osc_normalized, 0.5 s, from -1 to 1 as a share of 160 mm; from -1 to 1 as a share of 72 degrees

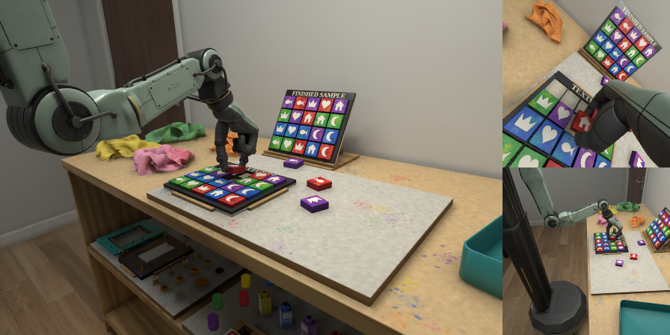R 539 63 74, -21 -7 -98, 98 -2 -21, 25, tips 20 26 148, 19 86 150, 8 53 80, -14 50 72. Base. Camera -26 -542 348, 68 65 -33, 68 -73 -5

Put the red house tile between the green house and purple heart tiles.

[-0.010, 0.000, -0.076, 0.005, 0.006, 0.000, 0.84, 0.000, 0.000, 0.000, 0.000, 0.000, 0.000, 0.000, 0.000, 0.000, 0.000, 0.000, 0.000, 0.000, 0.000, 0.000]
